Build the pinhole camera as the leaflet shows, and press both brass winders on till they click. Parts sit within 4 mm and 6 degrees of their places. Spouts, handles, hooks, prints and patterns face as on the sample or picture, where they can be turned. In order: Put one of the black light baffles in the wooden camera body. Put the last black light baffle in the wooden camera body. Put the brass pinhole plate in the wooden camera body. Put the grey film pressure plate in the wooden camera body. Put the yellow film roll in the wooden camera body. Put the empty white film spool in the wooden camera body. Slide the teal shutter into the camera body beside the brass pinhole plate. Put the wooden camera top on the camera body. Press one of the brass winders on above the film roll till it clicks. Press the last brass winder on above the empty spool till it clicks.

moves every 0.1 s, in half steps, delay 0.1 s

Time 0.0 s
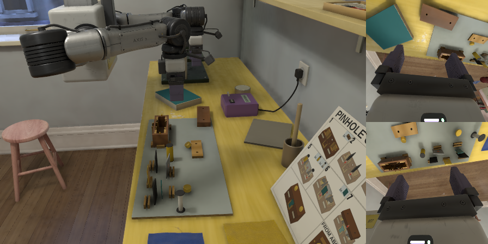C527 R490587463500600500505500400094e420543421 L508591562500600500505500400094e497557641

hold
B496500500
B484500500
B469500500
B455500501
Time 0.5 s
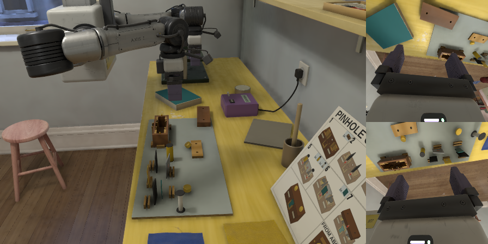C527 R487586463501600500505500400094e418543421 L506591562500600500505500400094e494557641

B445500501
B440500501
B440500500
B445500500
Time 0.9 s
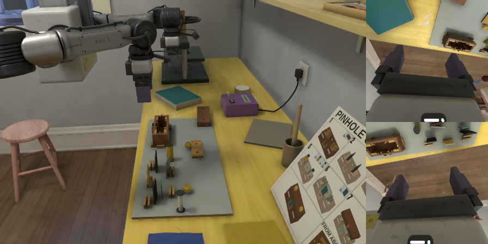C527 R464587462500600500505500400094e397543420 L482591561500600500505500400094e473557640

B454500501
B467500501
B483500500
hold
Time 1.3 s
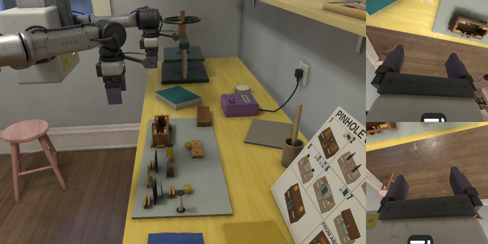C527 R445587461500600500506500400094e377543419 L463591560500600500506500400094e453557640

hold
hold
hold
hold
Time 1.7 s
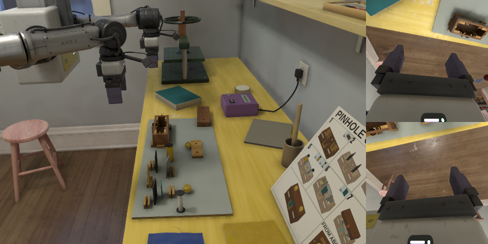C527 R446587461500600500506500400094e376543419 L464591560500600500506500400094e452557639

hold
hold
hold
R499502498500498500500
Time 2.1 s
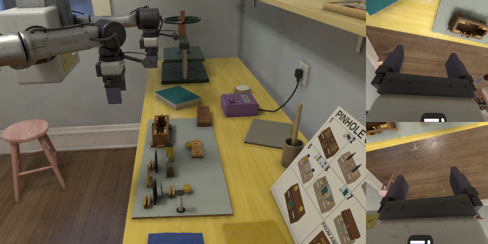C527 R446587461500600500506500400094e376543419 L464591560500600500506500400094e452557639

R501506494502494499500
R506510491502490499500
R507516485503486500500
R509522482504480499500
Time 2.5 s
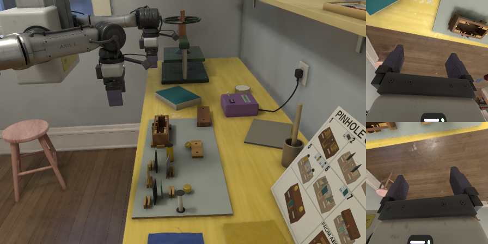C527 R447588459501600501511501401094e376545418 L464591560500600500506500400094e452557639

R512526479505474497500e498528497
R515532480505468497500e499534496
R517538483505464497500e505540497
R520544484503458498500e510540498
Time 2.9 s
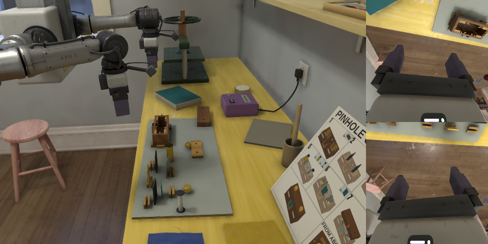C527 R449594455502600505531504405094e375550417 L464591560500600500506500400094e452557639

R524546486503454498500e516542499
R528550491503450498500
R529550497502448496500
R532550500502444496500e529546504
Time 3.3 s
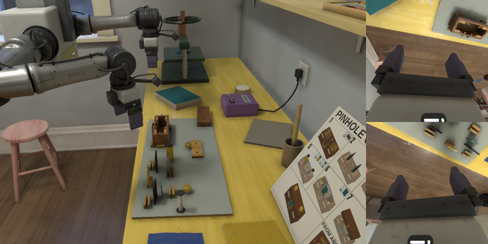C527 R455604453501600508561506421094e378560417 L464591560500600500506500400094e452557639

R534546503499442496500e533530506
R537542508497442495500e539516507
R536538509495444496500e537514508
R536534509495446496500e538512510
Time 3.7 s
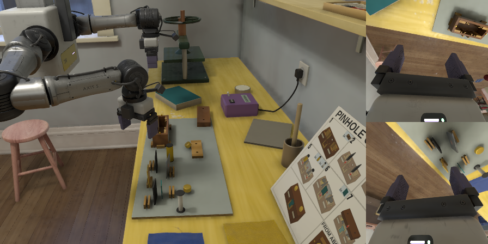C527 R462614454501600508588503452094e385567419 L464591560500600500505500400094e452557639

R533528509494450499500e537514511
R530522508494456499500e534510510
R527518508493462497500e531504510
R522514507493468497500e528498509
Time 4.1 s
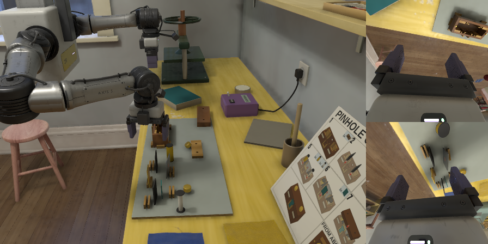C527 R469619455500600504599501485094e393570421 L464591560500600500506500400094e452557639

R517510503494474499500e519498506
R511506502496482501500e516498506
R506502501
R501500502500498500500
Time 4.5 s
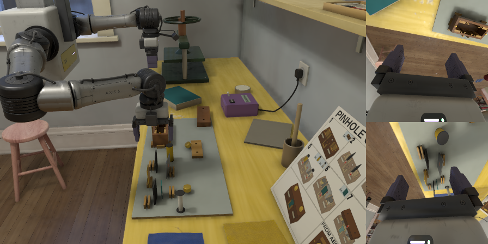C527 R472621456500600500600500502094e397570422 L464591560500600500506500400094e452557639

hold
hold
hold
R500512500500500500460 L493490507
R499526498500500500460 L483480517
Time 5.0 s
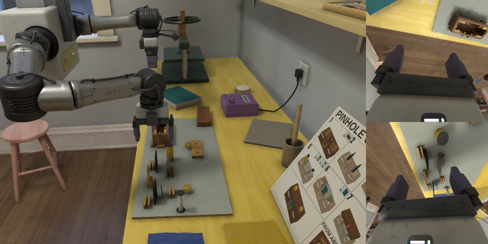C527 R472621456500600500600500502094e398569422 L464591560500600500505500400094e452557639

R500542500500500500460 L469464529
R500552500 L457454537e490460538
R500558500500500500460 L455448541e485440545
R497556500500500500460 L459450539e484446540
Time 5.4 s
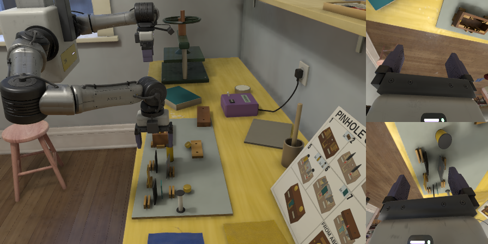C527 R472629456500600500600500502083e398571423 L458584565500600500505500400094e451552645

R497544500499500498460 L467464530
R499528498499500498460 L478478518
R496522498500500503468 L489490508
hold
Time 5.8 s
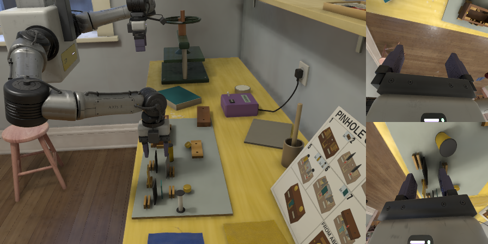C527 R473636456502600500600498502047e398573423 L452577571500600500506500400094e448545652

hold
R493518500501500504500
hold
R502496499
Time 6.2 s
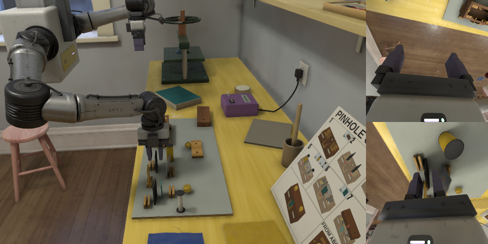C527 R471639456500600500600500502024e399574423 L451576572500600500505500400094e448545652

hold
R500498500
R500496500
hold
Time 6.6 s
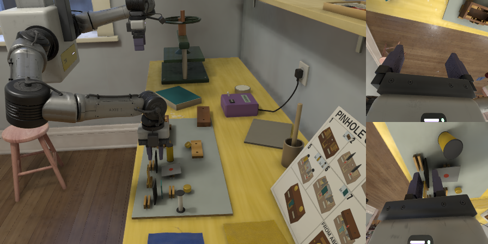C527 R472639456500600500600500502024e399574423 L451576571500600500506500400094e448544652

hold
hold
R500502500500500500476
hold
hold
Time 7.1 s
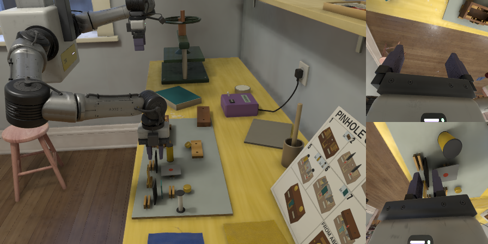C527 R472638456500600500600500502024e399574423 L451576571500600500506500400094e448544652

hold
hold
hold
R500496500
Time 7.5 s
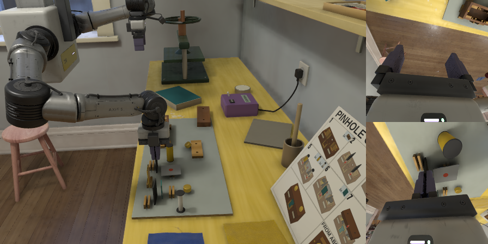C527 R472638456500600500600500502003e399574423 L451576571500600500506500400094e448544652

R500484500
R500468500
R500440507500506500500
R501420516500512500500
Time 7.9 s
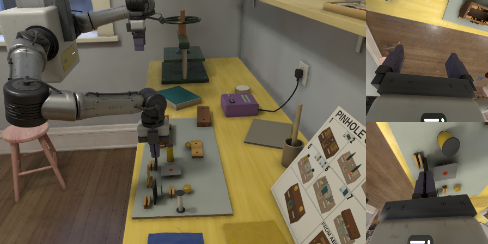C527 R472635456500600500600500502003e398573423 L451576571500600500506500400094e448544652

R501424533500522500500
R500444546500532500500
R500466556501536502500
R500480556501538502500
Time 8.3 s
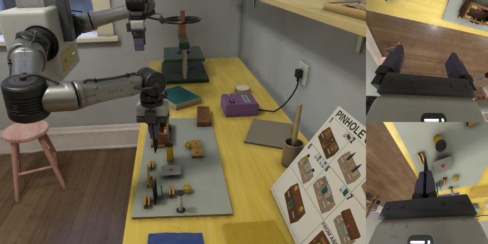C527 R472621462501600499599499487003e400571423 L451576571500600500506500400094e448544652

R501492553500538500500
R502496555500538500500
R500500556500538500500
R500500556500538500500
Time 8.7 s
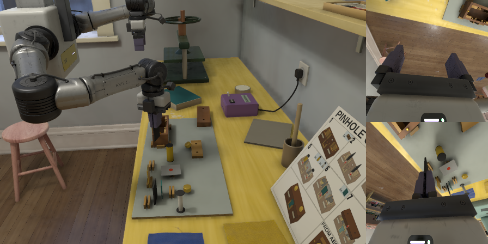C527 R472618473500600500592500461003e405572426 L451576571500600500506500400094e448544652

R499500554500538500500e531504517
R501500553500538500500
R501500553500538500500
R502500555501538502500
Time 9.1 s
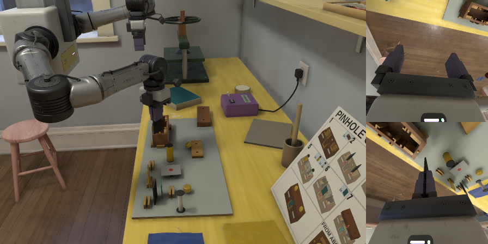C527 R472618485500600499578499437003e412574430 L451576571500600500506500400094e448545652

R500500556500538500500
R500500556500538500500
R499500554502538499500
R501500553500538500500
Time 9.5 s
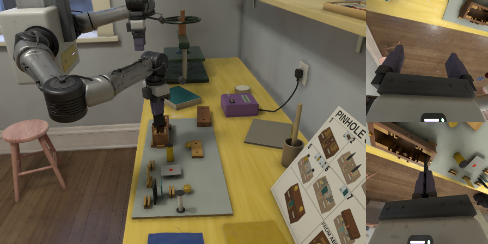C527 R472618497500600499557500418003e419577435 L451576571500600500506500400094e448545652

R501500553500538500500
R502502555500538500500
R500504556500538500500
R499506554500538500500
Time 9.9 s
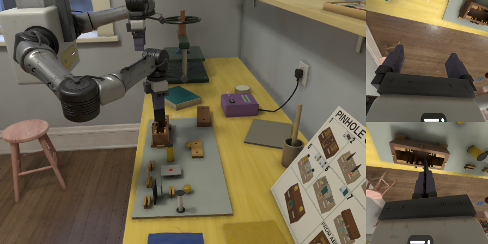C527 R472618508500600500533500406003e426579441 L451576571500600500506500400094e448545652

R501510553500536500500
R500516549500534500500
R501522533500524500500
R501522516502512499500
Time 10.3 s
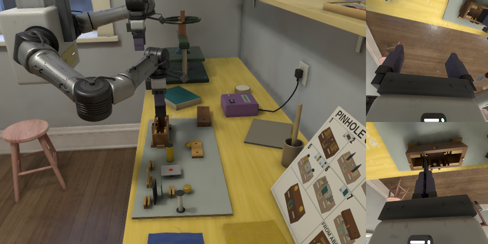C527 R472620519500600499507500400003e433583448 L451576571500600500506500400094e448545652

R500514503
hold
hold
hold
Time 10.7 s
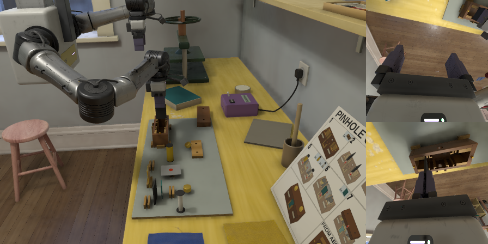C527 R472623521500600500502500400003e433585450 L451576571500600500505500400094e448545652

R500500500
hold
R500502500
hold
R500502500
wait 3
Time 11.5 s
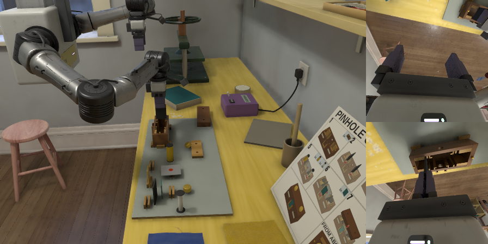C527 R472623521500600500502500400003e433585450 L451576571500600500506500400094e448545652

R500502500
R498506501
R498510501
R500510500
R500506500e502496503
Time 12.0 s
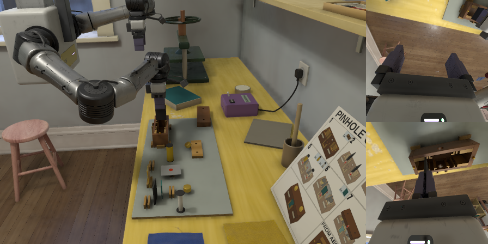C527 R472625521500600500502500400003e433586450 L451576571500600500506500400094e448545652

Re502492499
R500500500
hold
R500502500
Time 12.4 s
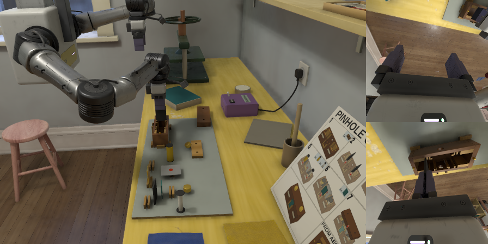C527 R472625521500600500502500400003e433585450 L451576571500600500506500400094e448545652

R500512500
R500526500
R500540500
R500546500
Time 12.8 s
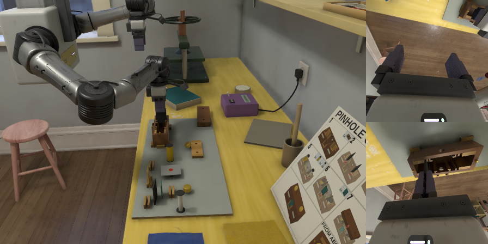C527 R472629521500600500502500400003e433586450 L451576571500600500506500400094e448545652

R500540500
R500530500
R500516500
hold
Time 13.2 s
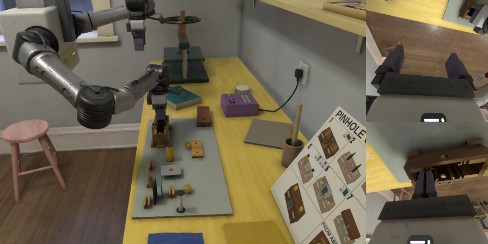C527 R472637521500600500502500400003e431590450 L451576571500600500506500400094e448545652

hold
R500500500498500501521
hold
hold
hold
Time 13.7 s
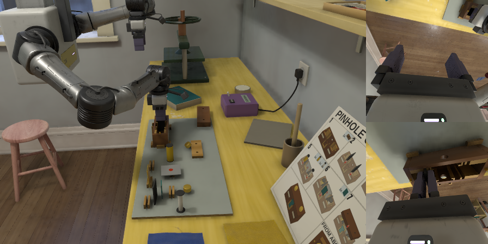C527 R472637521500600500502500400013e432590450 L451576571500600500506500400094e448545652

hold
hold
R500498500
R500486500
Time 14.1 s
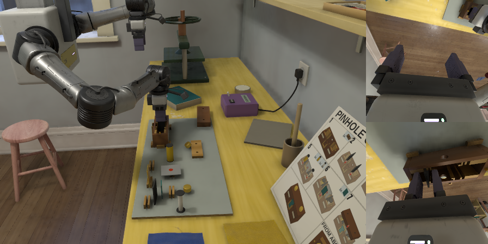C527 R472637521500600500502500400024e432590450 L451576571500600500506500400094e448545652

R499474496
R500468476500490500500
R502470450500480500500
R503478427500470500500
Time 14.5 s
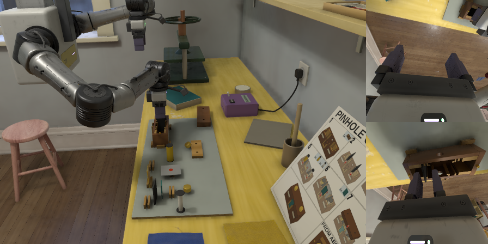C527 R472632518500600500507500400024e431588449 L451576572500600500506500400094e448545652

R501488414500464500500
R502496408500462500500
R502500408501462502500
R502500408500462500500
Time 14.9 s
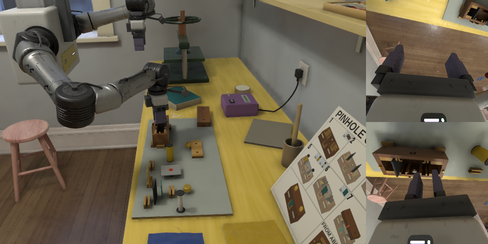C527 R472629500500600500531500405024e422583438 L451576571500600500506500400094e448545652

R502500408500462500500
R501500407500462500500
R502500408500462500500e454474469
R502500408500462500500e456472472
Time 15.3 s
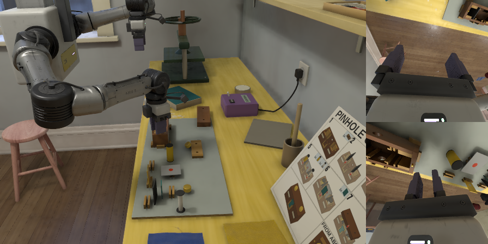C527 R473629481500600500556500417024e411578430 L451576571500600500506500400094e448545652

R502500408500462500500
R502500408500462500500
R502500408500462500500
R502498408499462498500
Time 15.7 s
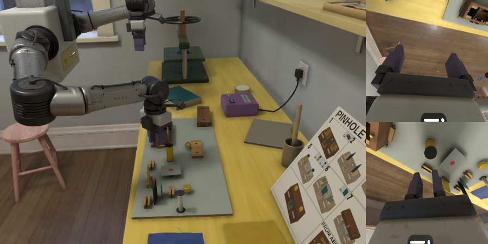C527 R473629462500600500577501436024e402573425 L451576571500600500506500400094e448544652

R502498408499460498500
R502500408500460500500
R502502408500462500500
R502502408500462500500
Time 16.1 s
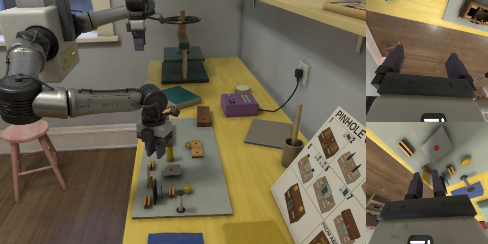C527 R473629443500600500591500459024e396571422 L451576571500600500506500400094e448544652

R500500410500462500500
R501502417499464498500
R503506427499468498500
R502512450498478501500
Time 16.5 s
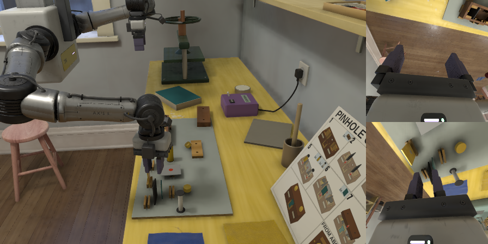C527 R474630424500600500599500485024e393570421 L451576571500600500506500400094e448544652

R502512472498488501500
R500508490
hold
R499502498
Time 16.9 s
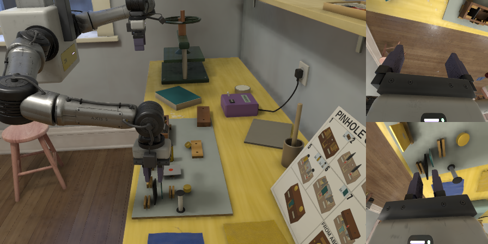C527 R474632419500600500600500493024e394570421 L451576572500600500506500400094e448544652

hold
R500502500
R498512501
R496526501
